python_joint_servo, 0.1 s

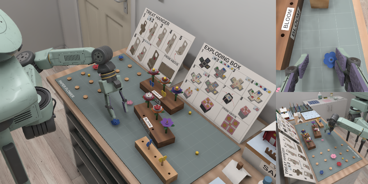R joints -80 89 71 131 58 82 40, 550 -27 62, -3 -50 -86, -100 6 0, 52. Torso joints 610. Base. Camera 78 -826 955, 44 62 -65, 82 -57 1
arm.servo_j([-1.403, 1.555, 1.235, 2.293, 1.016, 1.423, 0.697])
arm.gripper.move(0.052)
torso.move(0.610)
base.move(0.000, 0.000, 0.000)

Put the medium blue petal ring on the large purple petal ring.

arm.servo_j([-1.353, 1.617, 1.227, 2.323, 1.070, 1.461, 0.612])
arm.gripper.move(0.047)
torso.move(0.614)
